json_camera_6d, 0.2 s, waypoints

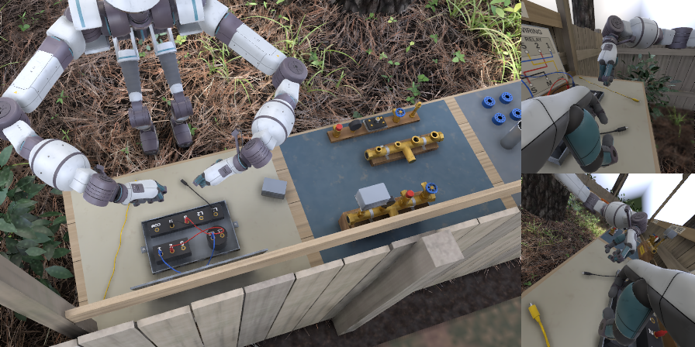R -394 97 1720, 1 43 90, 95 -28 12, 12, tips 24 36 134, 26 81 135, 9 55 92. L -213 6 1796, -51 11 85, 65 -61 46, 13, tips 24 -35 133, 26 -81 135, 8 -54 93. Base. Camera 1701, 6 -45 -89
{"right": {"position": [-0.394, 0.097, 1.720], "rotation": [-0.300, -0.859, 0.416, 0.954, -0.276, 0.118], "gripper": 0.012, "thumb": [0.024, 0.036, 0.134], "index": [0.026, 0.081, 0.135], "middle": [0.009, 0.055, 0.092]}, "left": {"position": [-0.213, 0.006, 1.796], "rotation": [-0.565, -0.789, -0.243, 0.646, -0.606, 0.464], "gripper": 0.013, "thumb": [0.024, -0.035, 0.133], "index": [0.026, -0.081, 0.135], "middle": [0.008, -0.054, 0.093]}, "base": [0.000, 0.000, 0.000]}

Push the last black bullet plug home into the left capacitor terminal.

{"right": {"position": [-0.418, 0.089, 1.709], "rotation": [-0.133, -0.959, 0.251, 0.991, -0.128, 0.034], "gripper": 0.012, "thumb": [0.024, 0.036, 0.134], "index": [0.026, 0.081, 0.135], "middle": [0.009, 0.054, 0.092]}, "left": {"position": [-0.241, 0.028, 1.826], "rotation": [-0.521, -0.766, -0.378, 0.662, -0.642, 0.388], "gripper": 0.013, "thumb": [0.024, -0.034, 0.133], "index": [0.026, -0.081, 0.135], "middle": [0.008, -0.054, 0.092]}, "base": [0.000, 0.000, 0.000]}
